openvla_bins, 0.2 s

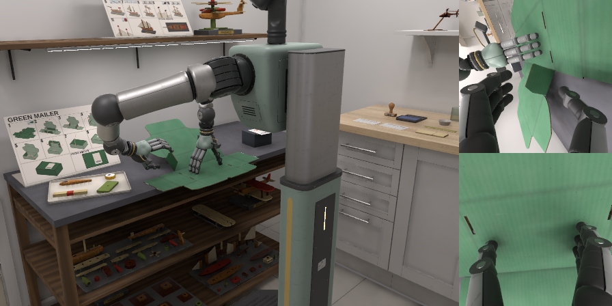R -99 57 1793, 0 95 31, -75 21 -63, 126, tips 0 -76 145, 23 74 147, 0 74 147, -23 74 147. L -283 16 1695, 67 19 71, -51 82 26, 78, tips 0 49 145, 23 -47 147, 0 -47 147, -23 -47 147. Base. Camera 1423, -1 -95 -31

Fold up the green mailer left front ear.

128 128 128 128 128 128 236 128 128 128 128 128 128 128 128 128 128 128 128 141 136 100 100 105 121 119 128 125 128 128 134 128 128 134 128 128 134 128 128 128 128
